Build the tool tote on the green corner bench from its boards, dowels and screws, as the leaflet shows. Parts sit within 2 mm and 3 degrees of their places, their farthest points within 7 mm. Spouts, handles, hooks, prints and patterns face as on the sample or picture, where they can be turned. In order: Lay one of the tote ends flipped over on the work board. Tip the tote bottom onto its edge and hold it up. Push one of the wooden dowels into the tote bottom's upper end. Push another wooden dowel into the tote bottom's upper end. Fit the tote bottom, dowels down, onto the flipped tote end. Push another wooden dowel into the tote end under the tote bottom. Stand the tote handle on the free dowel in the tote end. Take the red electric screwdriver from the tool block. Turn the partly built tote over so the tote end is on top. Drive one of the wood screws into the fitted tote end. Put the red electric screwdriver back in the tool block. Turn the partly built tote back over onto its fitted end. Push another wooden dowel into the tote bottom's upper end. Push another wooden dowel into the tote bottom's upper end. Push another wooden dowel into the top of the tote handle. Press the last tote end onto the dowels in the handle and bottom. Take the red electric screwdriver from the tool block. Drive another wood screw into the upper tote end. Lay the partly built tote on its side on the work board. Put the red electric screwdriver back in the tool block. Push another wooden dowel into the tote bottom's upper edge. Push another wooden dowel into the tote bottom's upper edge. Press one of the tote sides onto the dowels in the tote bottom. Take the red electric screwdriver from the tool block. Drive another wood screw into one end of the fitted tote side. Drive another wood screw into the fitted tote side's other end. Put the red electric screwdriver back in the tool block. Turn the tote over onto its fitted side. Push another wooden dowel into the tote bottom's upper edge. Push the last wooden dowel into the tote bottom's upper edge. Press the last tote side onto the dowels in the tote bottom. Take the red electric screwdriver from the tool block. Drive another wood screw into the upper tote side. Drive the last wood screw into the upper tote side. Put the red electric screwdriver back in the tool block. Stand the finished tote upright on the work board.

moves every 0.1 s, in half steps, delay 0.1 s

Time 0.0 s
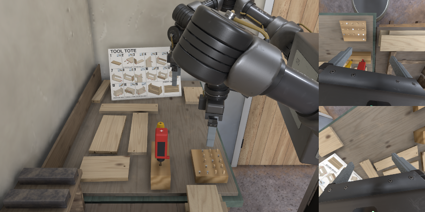C531 R525625517500600500479500402110e579536541 L544618404500600500479500402110e525532348

hold
R500498500500496500500
R498496500500488500500
R496494501500474500500
R494492501500462500500
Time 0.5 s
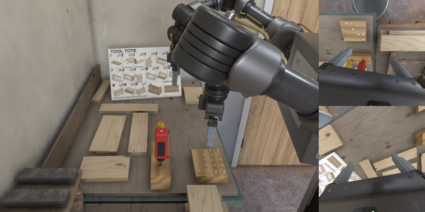C531 R525625517500600500484500401110e579536541 L544618404500600500479500402110e525532348

R493488504500448500500
R491484504500434500500
R489482505500424500500
R489482505500420500500
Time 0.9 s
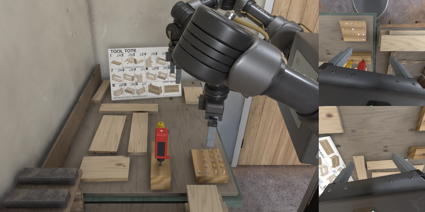C531 R523622518500600500524500403110e579534539 L544618404500600500479500402110e525532348

R488480503500418500500
R489480505500416500500
R489482505500418500500
R489482505500416502500e496492491
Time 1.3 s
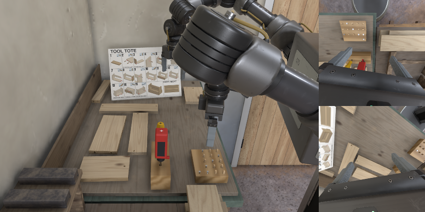C531 R521619519500600500568500426110e578531536 L544618404500600500479500402110e525532348

R489480505500416502500e497498495
R489480505500418500500
R489482505500416500500
R489482505500416500500e495490487
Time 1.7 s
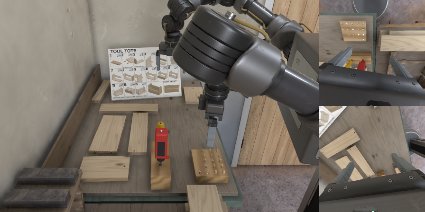C531 R519615520500600500597500476110e578529535 L544618404500600500479500402110e525532348

R488480503500416500500e493492487
R487480505500416500500e496486484
R487482505502416502500e495490487
R489482505500416502500e495492487
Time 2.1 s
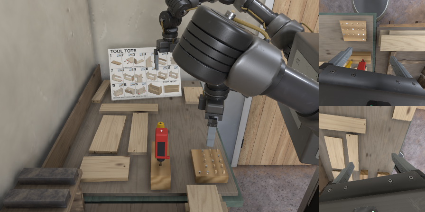C531 R516611521500600499594500534110e577527532 L544618404500600500479500402110e525532348

R489482505500418500500e496490484
R489480505500422500500e495492485
R490484502500430500500e493496489
R492488502500440500500
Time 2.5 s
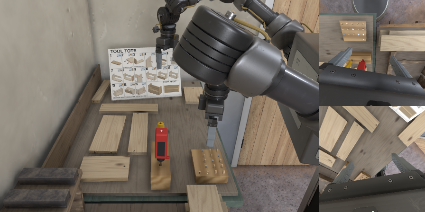C531 R514607522500600500555500583110e576525529 L544618404500600500479500402110e525532348

R495490503500456500500
R497492503500470500500
R498496500500482500500
hold
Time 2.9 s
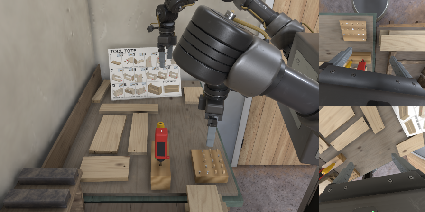C531 R513605522500600500530500596110e575524527 L544618404500600500479500402110e525532348

hold
hold
B500500496
B500500485
B500500469
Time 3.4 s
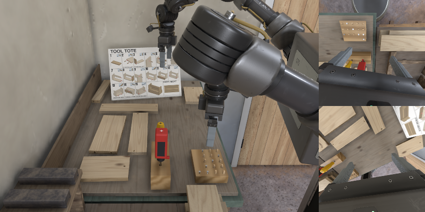C531 R513605523500600500528500596110e575524527 L544618404500600500478500402110e525532348

R503500505 B500500455
B500500444
L503498505 B500500435
R502498502 B500500430
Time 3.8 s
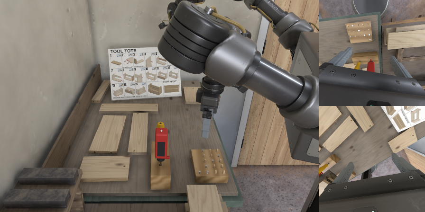C531 R528605538500600500540500592110e591524534 L544618416500600500466500406110e518532363

R502498500 B500500429
B500500431
B500500435
L500500500 B500500444
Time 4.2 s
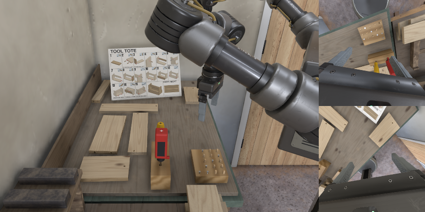C531 R558605560500600500559500581110e619524542 L548618437500600500447500415110e511532391

B500500455
B500500469
R497498495 B500500483
R495498495 L497500495
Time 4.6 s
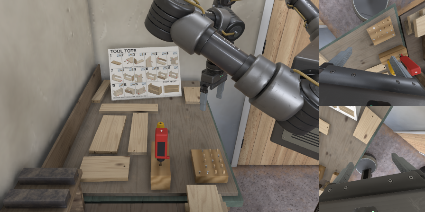C531 R581605570500600500570501572110e638524544 L553618450500600500435500424110e510532409

B501500499
B503500498
B505500496
B506500494
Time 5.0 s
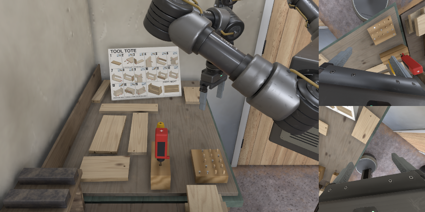C531 R582605570500600500571500571110e639524544 L553618451500600500434500425110e509532411

B507500493
B508500492
B508500491
B509500490
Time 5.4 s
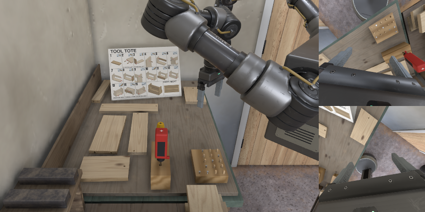C531 R583605574500600500572500569110e639524546 L552618455500600500433500426110e507532416

R500500500 B510500489
B511500489
B510500489
B510500490
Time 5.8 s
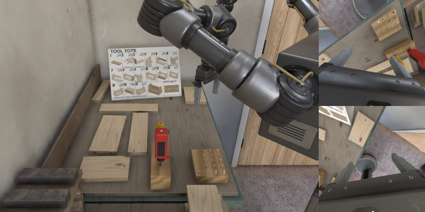C531 R585605578500600500574500567110e640524549 L550618460500600500431500428110e504532423

B510500490
B509500490
B508500491
B507500492
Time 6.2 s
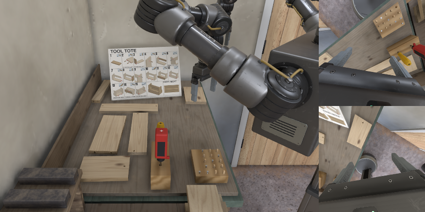C531 R587605583500600500576500565110e642524552 L548618466500600500428500430110e502532430

B506500494
B505500495
B504500496
hold
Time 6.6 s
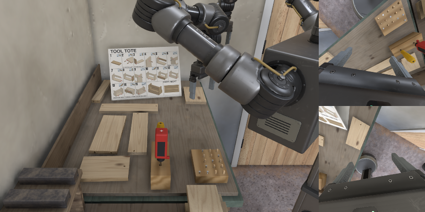C531 R588605586500600500577500563110e642524554 L547618470500600500427500432110e500532435

hold
hold
hold
hold
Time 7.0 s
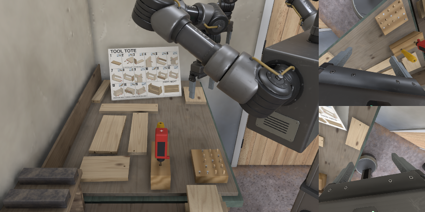C531 R589605587500600500578500563110e643524554 L547618471500600500427500432110e500532436

hold
hold
hold
hold
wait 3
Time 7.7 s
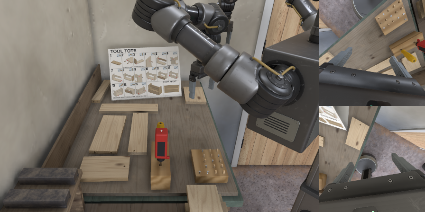C531 R589605586500600500578500563110e643524554 L547618470500600500427500432110e500532435

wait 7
B500500494
B500500479
R502500502 B500500461
R507500503 B500500447
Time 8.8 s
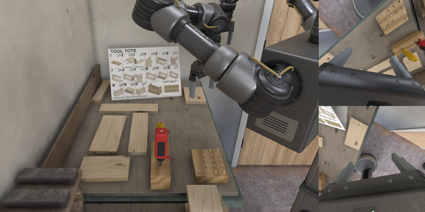C531 R592605587500600500579500561110e646524554 L548618472500600500425500434110e500532439

R508500500 L507498503 B501500435
B505500424
B503501438
B500501455
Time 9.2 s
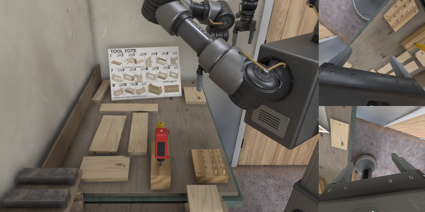C531 R624605591500600500589500546110e670523549 L560617486500600500415500448110e506532462

B498501471
R493492489 L493498489 B498501489
R492494492
hold
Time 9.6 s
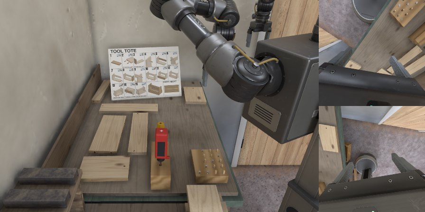C531 R640605592499600500593501537110e682524545 L566617493500600500410500457110e510532474

R497504505
hold
hold
hold
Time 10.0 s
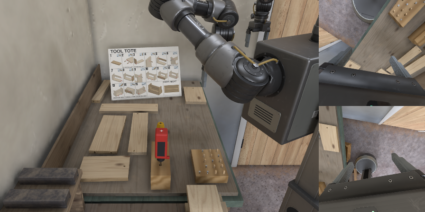C531 R639606592500600500593500538110e681524545 L565618493500600500410500456110e510532473

hold
hold
hold
hold
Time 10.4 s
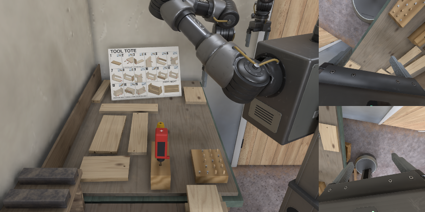C531 R639605591500600500593500538110e681524545 L565618492500600500410500456110e510532473

R486514491502504502460 L499504504500492500460 B500500500
R467532481505510505460e510526516 L494508512502482498460e499496496
R444554470506516507460e510544524 L489518525503470495460e497496495
R429570465508522510460 L484524538505456495460e491508498
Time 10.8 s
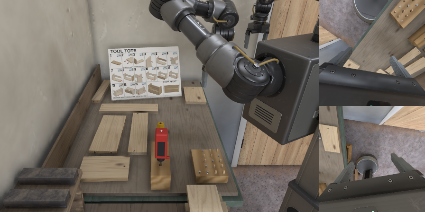C531 R636608590499600502594501535099e682526546 L565618494500600500413500451105e510532473

R419576461510524510460 L478532550505442493460
R417578457511524512460 L474538559505430493460
R417578457511524512460 L471542564504424491460
R419576457509524512460 L471542564506422488460
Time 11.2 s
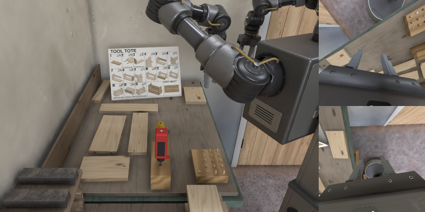C531 R623621583494599508598505522049e679536551 L562623502504600503433505426054e507537473

R419576459509524512500 L474542565505420487467
R419578457509522514500 L474544565503420487500
R419578457509522514500e436554506 L472544566501422485500
R419578459507524515500e431554501 L472544568501420485500
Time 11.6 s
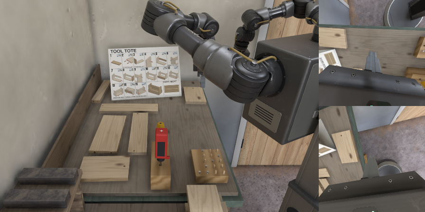C531 R604639574486598517599513504000e669547555 L556633516509599510489511401000e503548475

R419576459507524515500 L474542567500420484500
R419578459507522515500 L474542567500420482500
R425582468507520515500 L472542566500422482500e495550507
R435586476507516513500 L472544566498422480500e497548507
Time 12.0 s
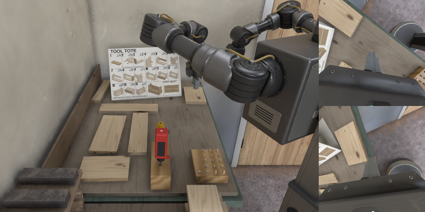C531 R589653566481595524597522490000e654559554 L551641529513598514538508408000e501559477

R455576492504510507500 L474544567497422478500
R477558505 L474542567497424476500
R492532508 L474542567495422477500
L476540567495424477500
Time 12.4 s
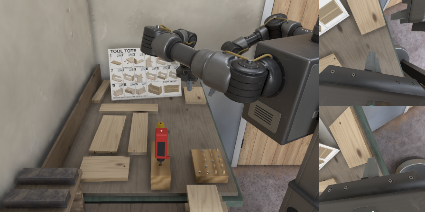C531 R577669563477593529594529482000e644572552 L545650542518596520581497442000e501569479

L476540565494426475500
L477540561494430475500
L485546553493444479500
R500500500 L494552544497460486500
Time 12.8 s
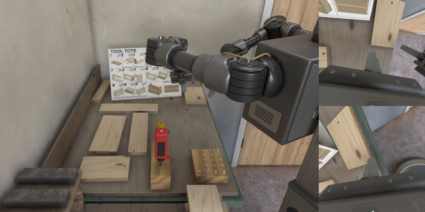C531 R577671563477593529594529482000e644573552 L539660557522594527597478497000e505580482

L505552532498478492500
L510546518
L508528508
L503510503
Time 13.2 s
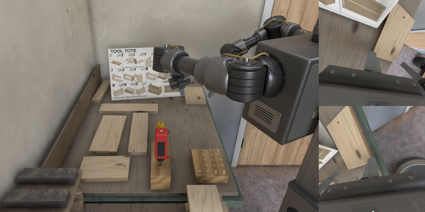C531 R577671563477593529594529482000e644573552 L539670564524593528594471517000e512588486

hold
hold
R501518504500502500500 L500518502
R500536510502502502500 L501536506502498502500
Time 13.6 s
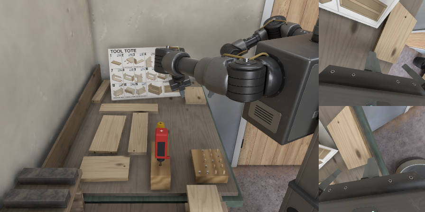C531 R577671563477593529594529482000e644573552 L539672564524593529594471516000e512589486

R499544513 L502544510
R496540511 L503538512
R494526508 L508526508
R490514502 L511512502
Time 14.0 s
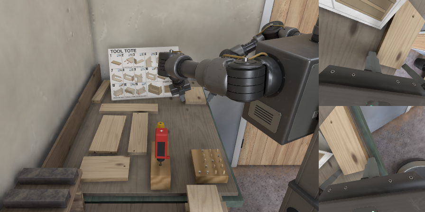C531 R576679565477592530594529481000e643579551 L540679566523593530594471517000e516594487

L510502500
hold
hold
R496486499e493484497 L506484501
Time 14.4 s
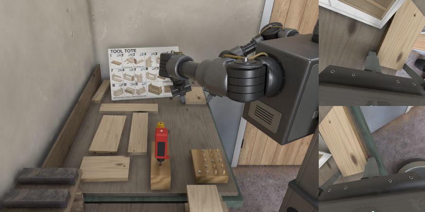C531 R576681566477592531594529481000e642581551 L540681566522593530594472517000e517595488

R496468499 L504466501
R496440501 L505440503
R496424501 L507424503
R497410505 L506408507
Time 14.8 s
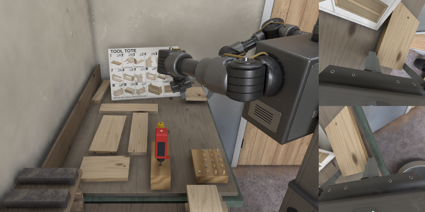C531 R576673566478593531594529481000e642576551 L541673567522593530595472517000e516591488

R496404509 L507404511
R497400515 L505400515
R496402517e511430495 L506402519
R497410521 L507412523
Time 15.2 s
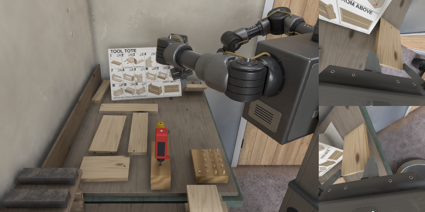C531 R576655569477593531594529481000e645564552 L540655569522593530595472517000e514580488

R497422525 L508422525
R496442528 L508442527500502498500
R496460528 L507460529
R495474524 L506476525
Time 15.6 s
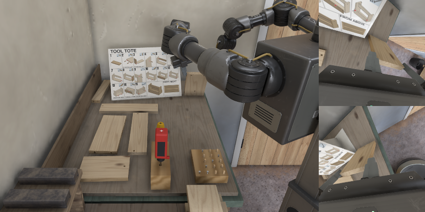C531 R576642573478593531594529481000e648553551 L541642573522593530595472517000e520570492

R496476519 L504476520
R496462509 L504464509
R496446501 L505446503
R497444497 L506444499
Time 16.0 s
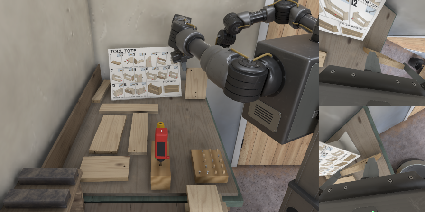C531 R576635578478593530594529481000e648551551 L541635578522593530595472517000e527567495

R497452497 L506454499
R496472499 L504472501
hold
hold
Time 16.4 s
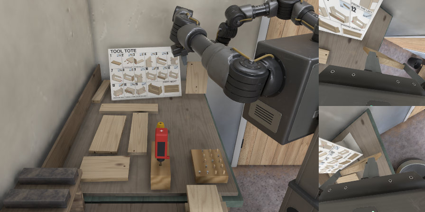C531 R576628577477592531594529481000e650546549 L541628577522593530595472517000e529562495

L506498499
R497496497
hold
R502496489 L510498490500498498500
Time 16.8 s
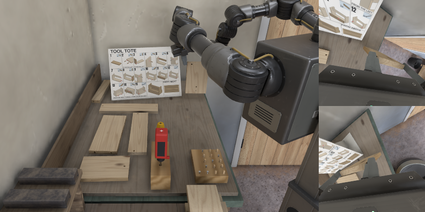C531 R576628578478593531594529481000e649545549 L541628578522593530595472517000e529561495

R509494477498496500500 L519496475500496498500
R522490460498490500500e532484505 L532492450497492497500
R534486441496484501500e546476506 L543484427497488497500e418494455
R543484427496482501500e555474506 L553482408498484498500e421486450
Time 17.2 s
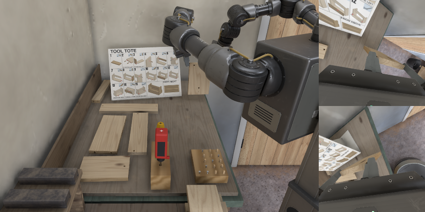C531 R579627572477593529595528485000e652544550 L544628571521593530594472521000e521562491

R550482421496480501500e557476506 L561480398498482498500e436474453
R551482419496480501500e554478504 L563482396497480497500e454464459
R549484419494480501500e552478503 L563484398495480495500e470462468
R549484417494480501500 L563486396495480495500e480468476
